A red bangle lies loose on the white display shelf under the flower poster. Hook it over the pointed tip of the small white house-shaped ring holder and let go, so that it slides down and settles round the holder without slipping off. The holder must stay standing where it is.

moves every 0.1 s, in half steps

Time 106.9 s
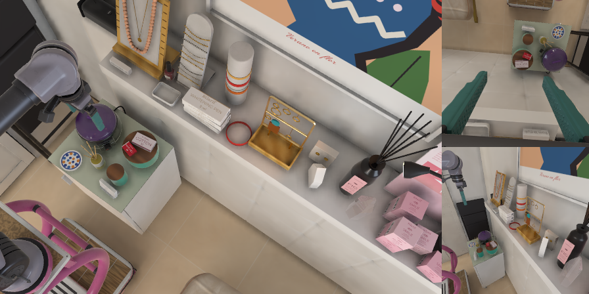C569 R422751362500600500418500557080e360700288

R498498499500500500460
R508498496502502497460
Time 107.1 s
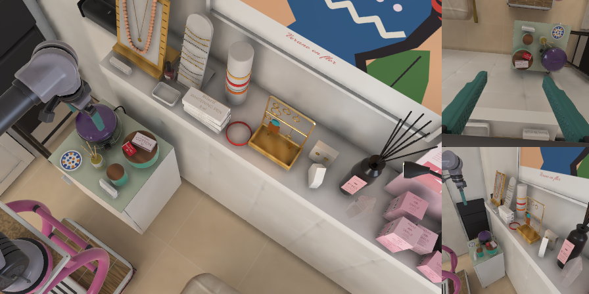C569 R422751362500600500418500557080e361700288

R526500493507506495460
R555502485512514491500
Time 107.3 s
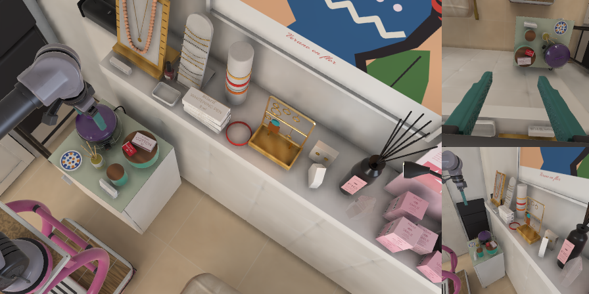C569 R424751362502600502419500559065e360700287

R588504478520522485463
R611504472523528480500
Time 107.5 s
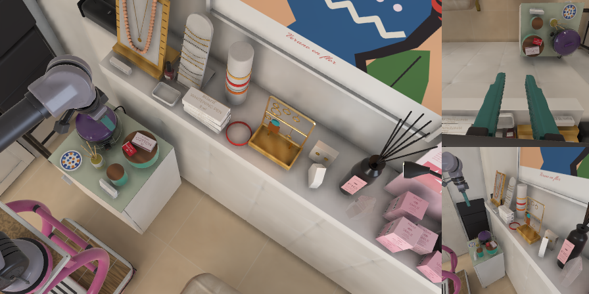C569 R434752360507599508424500565028e361700286

R623506469524532476500
R629508472524532473500
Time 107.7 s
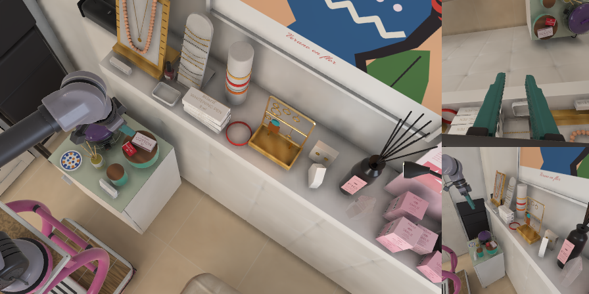C569 R451753356520597517434500576028e362700285

R626506472523532470500
R629506472522532469500
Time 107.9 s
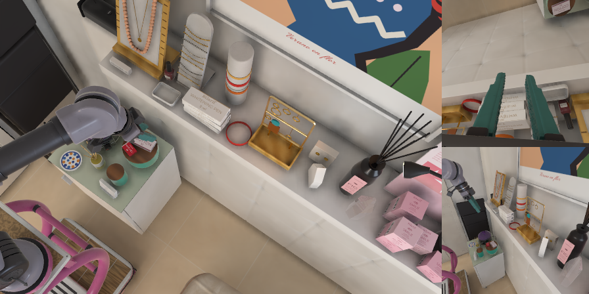C569 R465754353532592522444500583028e363700285

R628506473520532468500
R630506477517534465500
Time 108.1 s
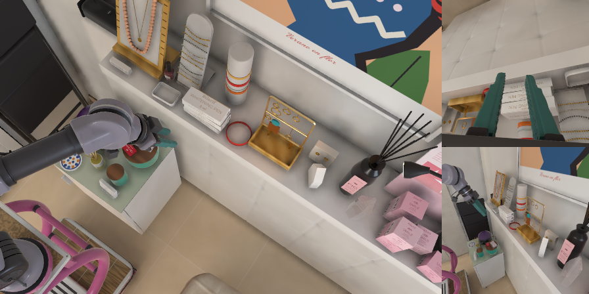C569 R479755350545586523455500589028e365701286

R630506480516534464500
R628506489513532464500
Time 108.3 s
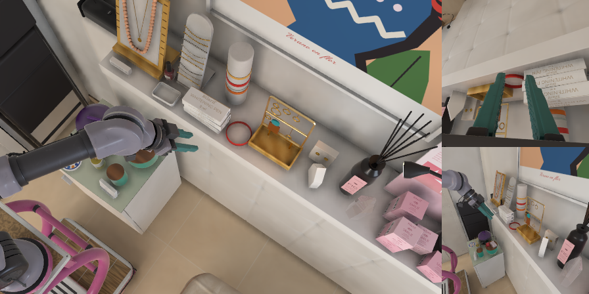C569 R490756348555580522463500593028e369701289

R624506498512530466500
R598504505508524471500
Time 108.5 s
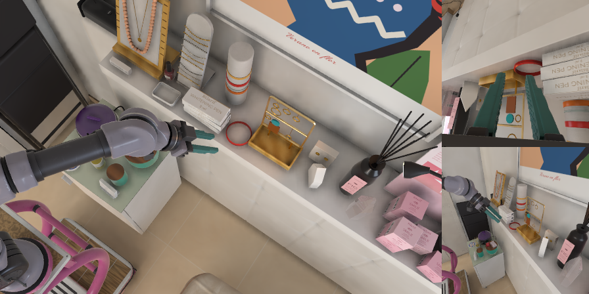C569 R507757348569570517476500597028e374703293

R565502511504516478500
R531498509503510487500
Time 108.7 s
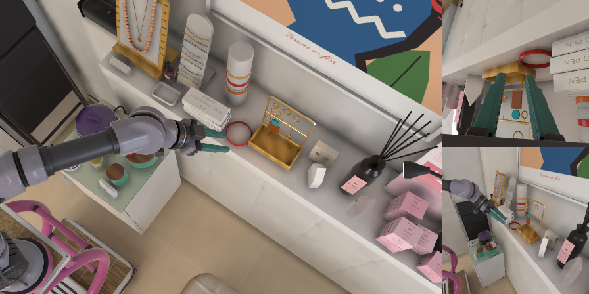C569 R513758349574565514481500598028e378704297

R509498505
hold
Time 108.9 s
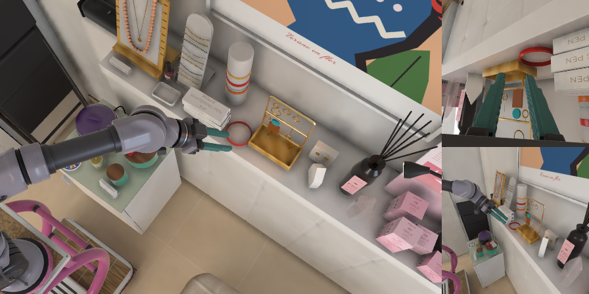C569 R514757349575564514482500598028e379705298

hold
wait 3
R495494496
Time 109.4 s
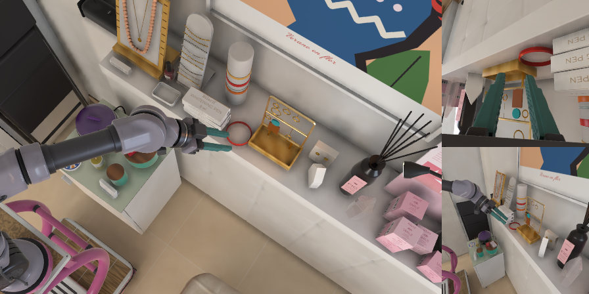C569 R514757349575564514482500598028e378705299

hold
hold
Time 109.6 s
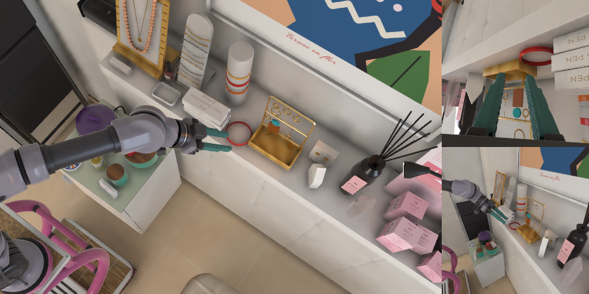C569 R513757349575564514482500598028e378705298

R496498499
hold
R497498500
R502504504
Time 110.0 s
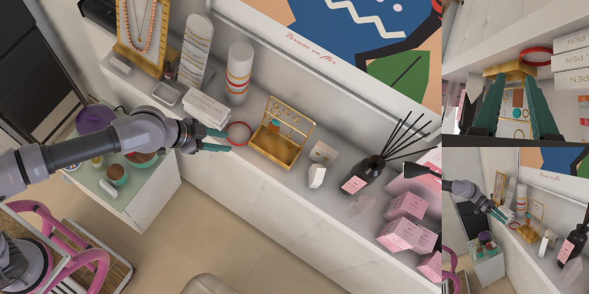C569 R513757349575564514482500598028e378705298

R511512509
R521524512
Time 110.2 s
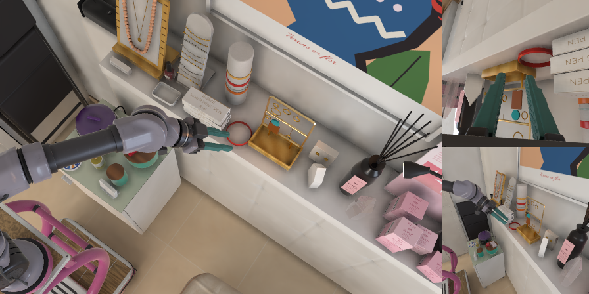C569 R515759350575564514482500598028e380705300

R529534515
R529540512
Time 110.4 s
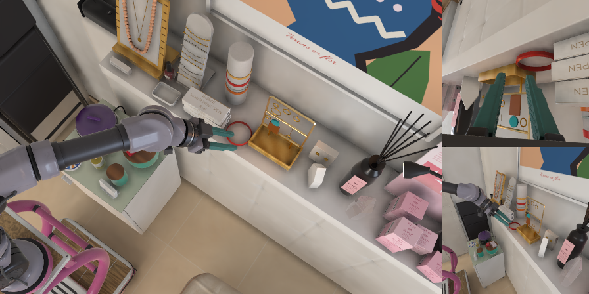C569 R518763352575564514482500598028e383707302

R526538505
R519528502
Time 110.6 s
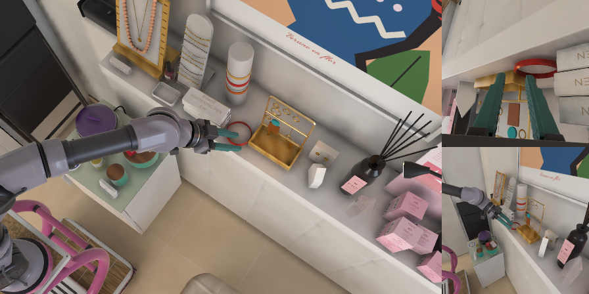C569 R521767353575564513482500598028e386709304

R512518501500500500472
R504508501
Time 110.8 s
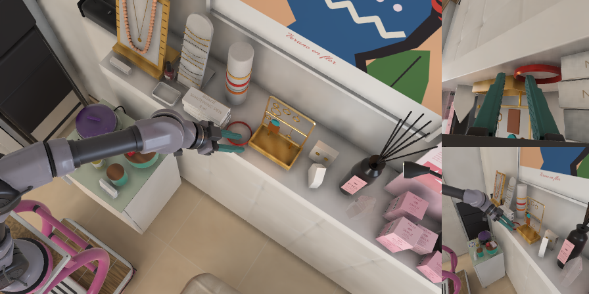C569 R523770353575565513482500598028e388710306

R502502501
hold
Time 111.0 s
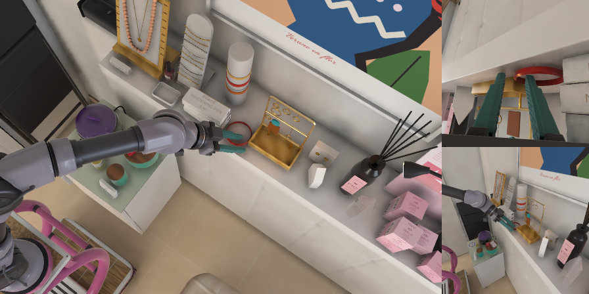C569 R524771353575565513482500598028e389710306

hold
hold
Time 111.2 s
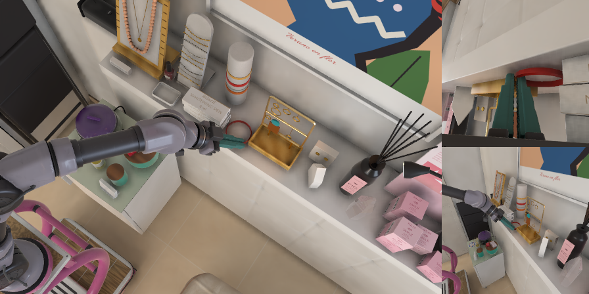C569 R524771353575565513482500598003e389710306

hold
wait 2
R497482498
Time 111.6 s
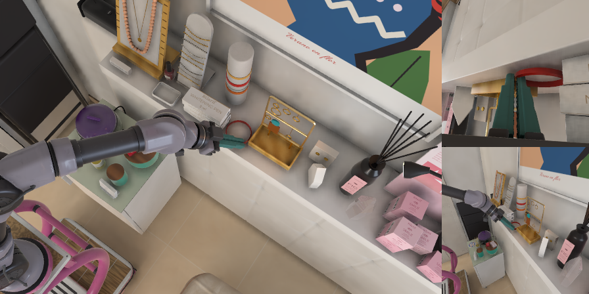C569 R524771353575565513482500598003e389710306

R497464498
R496436499
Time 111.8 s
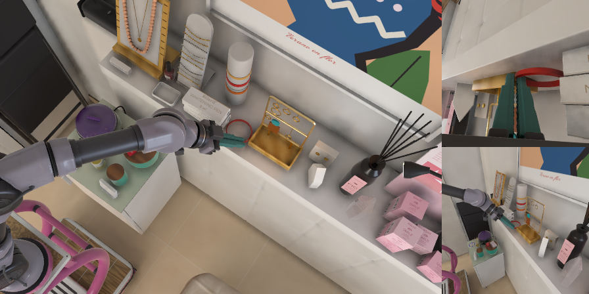C569 R524767353575565513482500598003e388710305

R495416496
R495416486500500497500
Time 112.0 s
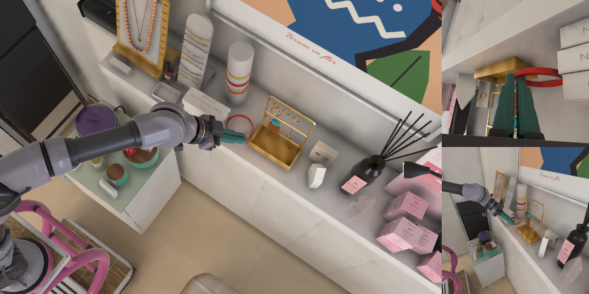C569 R524759353575565513482500598003e388709304

R497432475
R513452454501500496500
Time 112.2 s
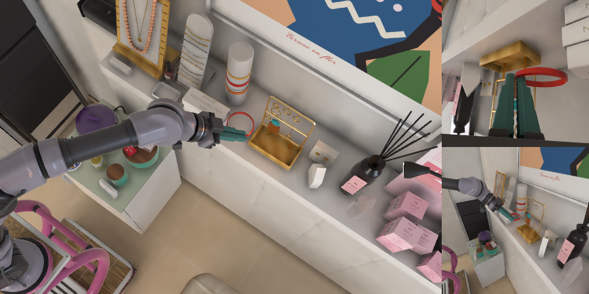C569 R524752351576564513482500598003e387708302

R535464436503500492500
R560474430502500491500
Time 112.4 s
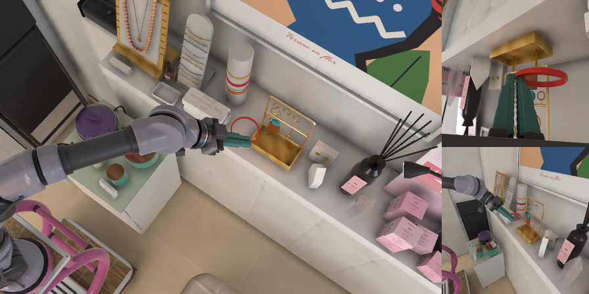C569 R526748346577563514483500598003e388708299

R577478431502500491500
R587482431503500490500
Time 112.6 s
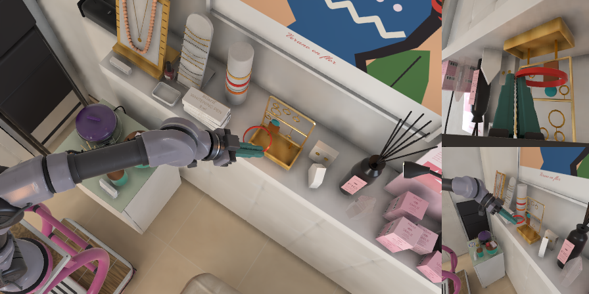C569 R534746338579560514482500598003e393710298

R590482431501500488500
R592482438501500488500
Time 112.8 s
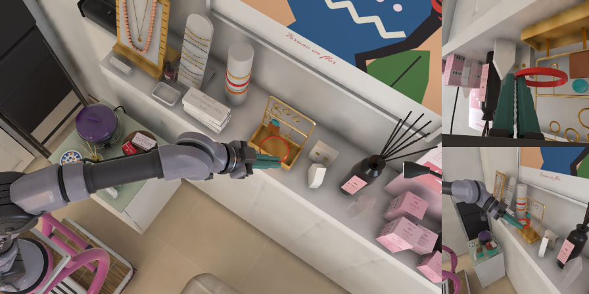C569 R544745331581557515483500598003e400713296

R593484446502500491500
R595486460502500491500
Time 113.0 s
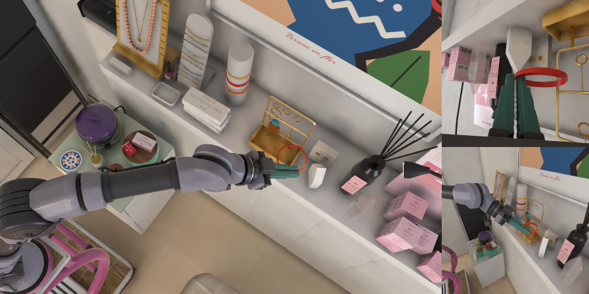C569 R557743323583554515483500598003e409717294

R590490476502500491500
R564492489501500493500
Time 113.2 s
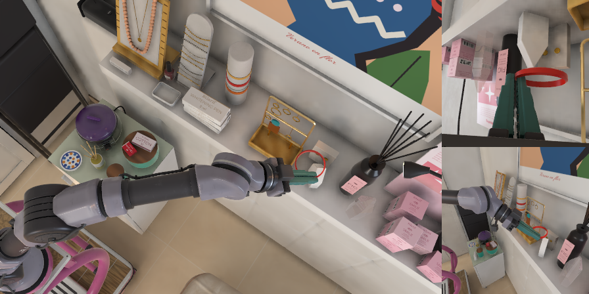C569 R568742320584552515482500598003e419724294

R538492497
R514492498
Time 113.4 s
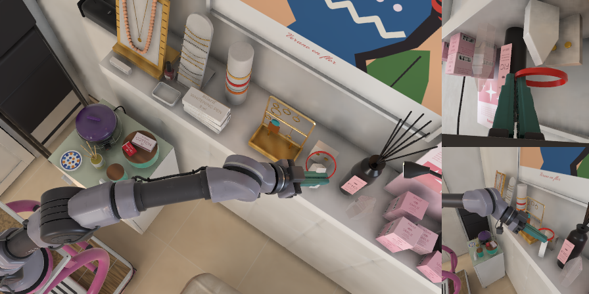C569 R572742320585551515482500598003e424729294

R501496498501500498500
R496494499
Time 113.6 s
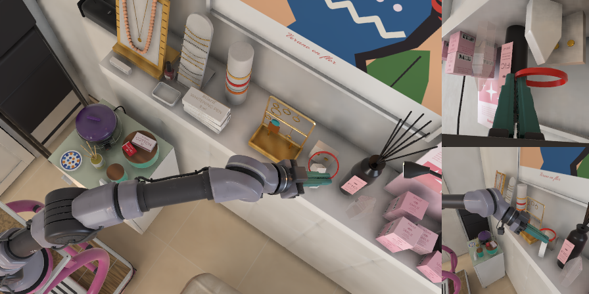C569 R573742320585550515482500598003e425729294

hold
hold
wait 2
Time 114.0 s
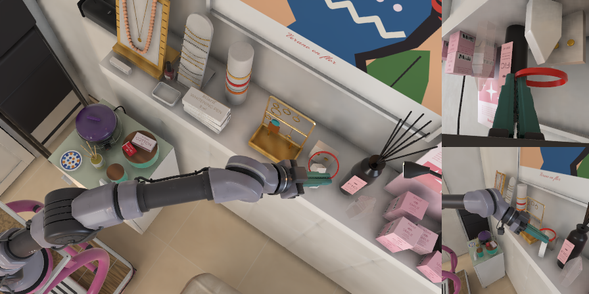C569 R573742320585550515482500598003e425729294

R494494501
hold
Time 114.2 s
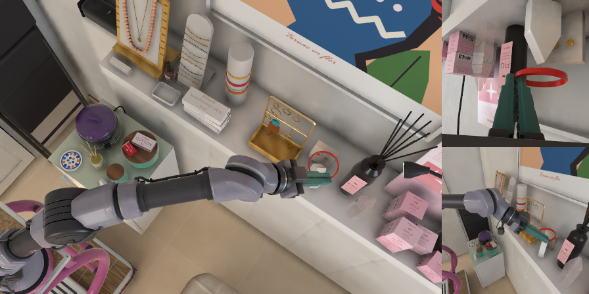C569 R573741320585550515482500598003e425729294

hold
hold
R496504499
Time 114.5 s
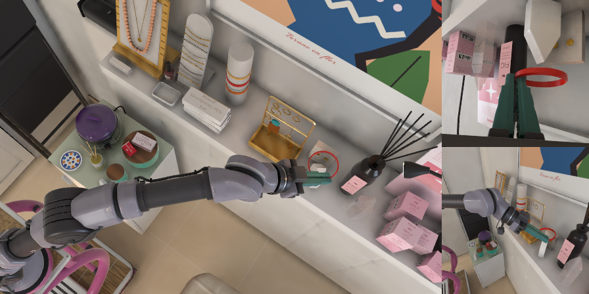C569 R573741320585550515482500598003e425729294

R494514501499500502500
R494528501498500506500
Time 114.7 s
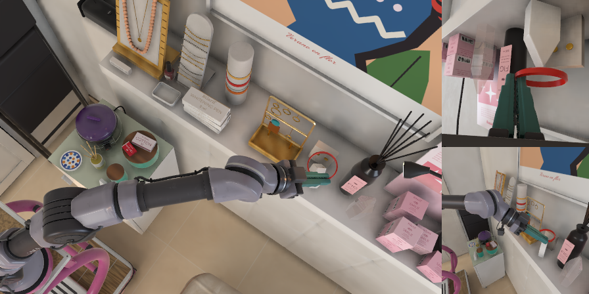C569 R573744320585551515482500598003e424729294

R494538501498500509500
R496534499
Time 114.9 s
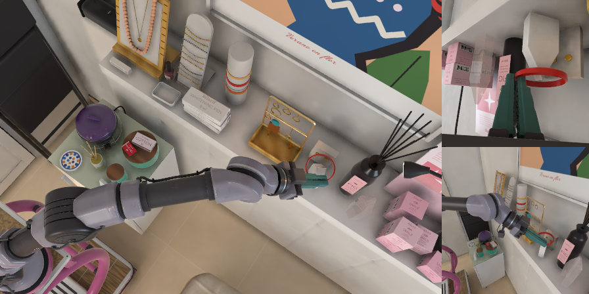C569 R573749320583554515482500598003e425730294

R496520499500500503510
R496508499500500503509
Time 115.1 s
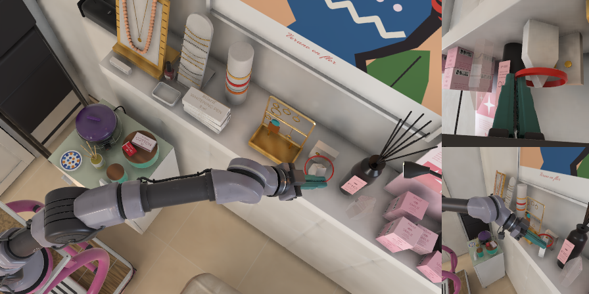C569 R573750320583554515482500598003e425729294

hold
hold
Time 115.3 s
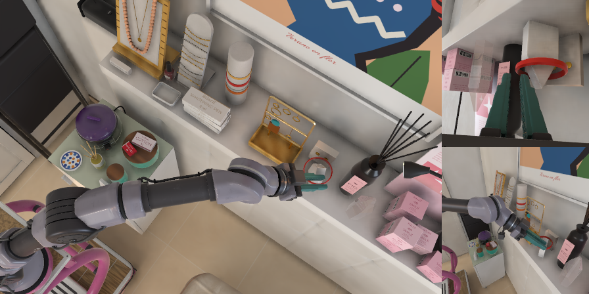C569 R573751320582555515482500598012e425730294

hold
hold
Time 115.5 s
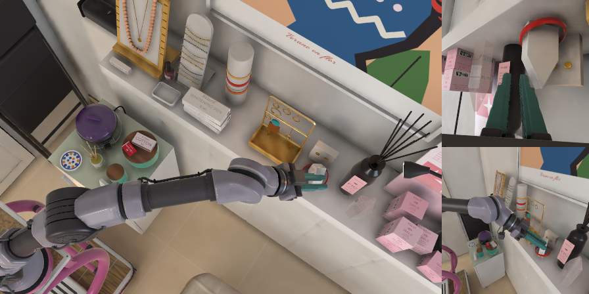C569 R573751320582555515482500598012e425730294

hold
hold
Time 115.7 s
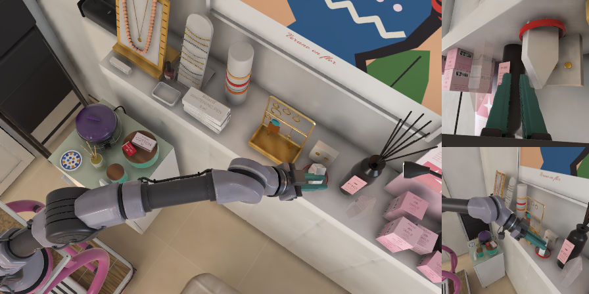C569 R573751320582555515482500598012e425730294

hold
R486488502
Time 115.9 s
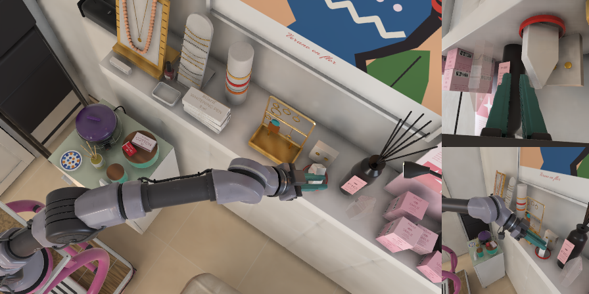C569 R573751320582555515482500598012e425730294

R475478503
R458458505
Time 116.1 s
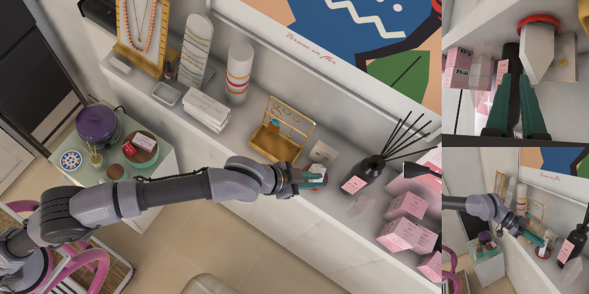C569 R570748321582555515482500598012e423728294

R444442507500500500540
R437434509500500500540
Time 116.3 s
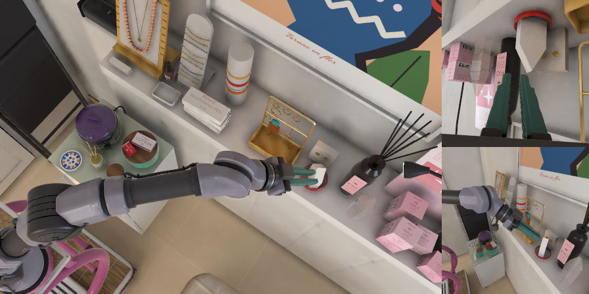C569 R563742322582555515482500598012e418723294

R440440512500500500540
R454454507500500500540
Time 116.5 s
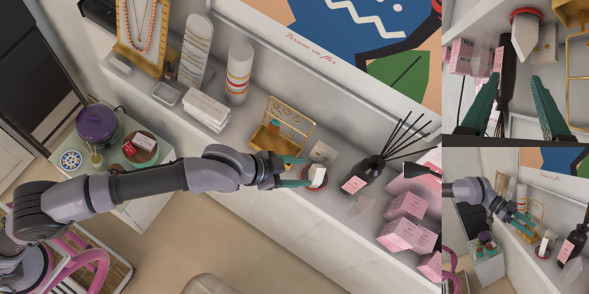C569 R558736323582555515482500598054e412719294

R470468502500500500535
R484486500
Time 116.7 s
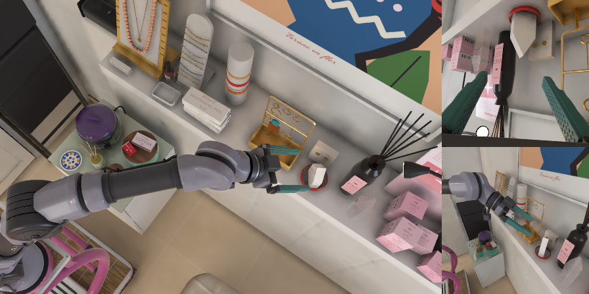C569 R556734323582555515482500598079e410718294

hold
hold
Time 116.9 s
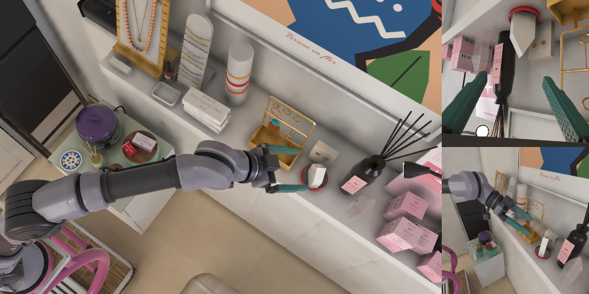C569 R555734323582555515482500598080e409717294

hold
hold
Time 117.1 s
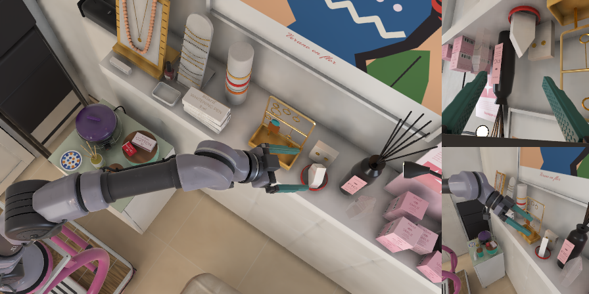C569 R555734323582555515482500598080e409717294

hold
hold
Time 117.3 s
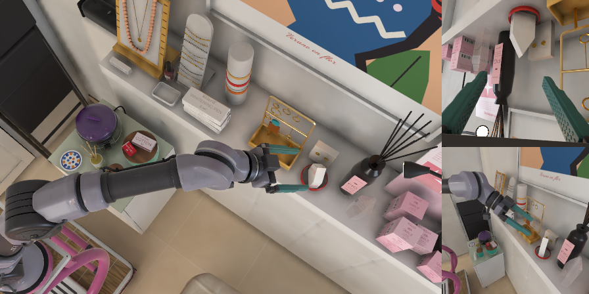C569 R555734323582555515482500598080e409717294

hold
hold
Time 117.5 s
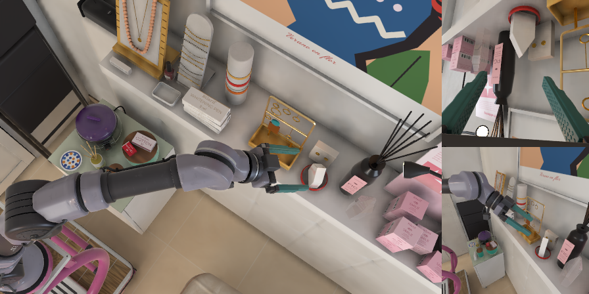C569 R555734323582555515482500598080e409717294

done
